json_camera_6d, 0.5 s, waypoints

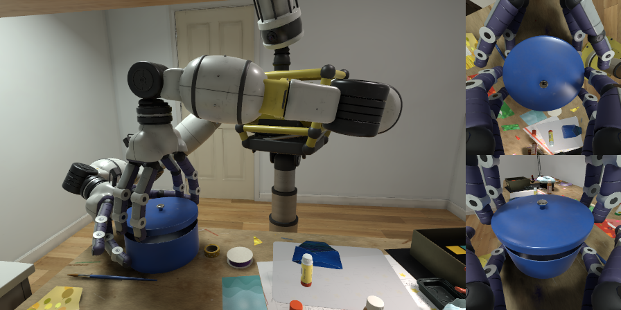R -219 213 726, 84 40 -36, -47 22 -86, 202, tips 29 -159 208, 29 164 206, -29 103 238, -29 -104 238. L -190 150 694, 1 97 24, 47 -22 86, 189, tips 30 108 236, 29 -107 235, -29 -104 236, -29 104 236. Camera 430, -2 -97 -24
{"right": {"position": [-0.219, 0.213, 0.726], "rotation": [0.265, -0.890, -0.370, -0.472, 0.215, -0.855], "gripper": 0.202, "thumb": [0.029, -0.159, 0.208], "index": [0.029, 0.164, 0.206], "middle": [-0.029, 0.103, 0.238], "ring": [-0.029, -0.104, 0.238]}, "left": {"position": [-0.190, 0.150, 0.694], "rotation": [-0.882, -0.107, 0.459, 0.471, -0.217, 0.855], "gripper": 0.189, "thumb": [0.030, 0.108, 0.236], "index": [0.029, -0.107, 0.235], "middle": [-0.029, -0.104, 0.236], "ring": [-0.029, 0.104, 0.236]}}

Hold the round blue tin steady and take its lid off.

{"right": {"position": [-0.219, 0.215, 0.726], "rotation": [0.267, -0.889, -0.372, -0.471, 0.216, -0.855], "gripper": 0.202, "thumb": [0.029, -0.158, 0.209], "index": [0.029, 0.163, 0.207], "middle": [-0.029, 0.105, 0.238], "ring": [-0.029, -0.105, 0.238]}, "left": {"position": [-0.140, 0.145, 0.681], "rotation": [-0.882, -0.107, 0.459, 0.471, -0.217, 0.855], "gripper": 0.174, "thumb": [0.030, 0.075, 0.241], "index": [0.029, -0.054, 0.240], "middle": [-0.029, -0.055, 0.240], "ring": [-0.029, 0.055, 0.240]}}
